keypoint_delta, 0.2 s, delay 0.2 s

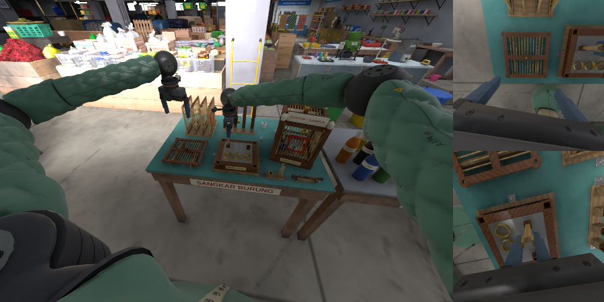R 15 502 697, 0 100 0, 13 0 99, 22. L -235 352 660, 0 100 0, 93 0 -35, 110. Base. Head 21 42. Camera 1383, 0 67 74, 100 0 0

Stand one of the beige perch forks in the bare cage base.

R499511500503500522497500478 L500500500500500500500500500
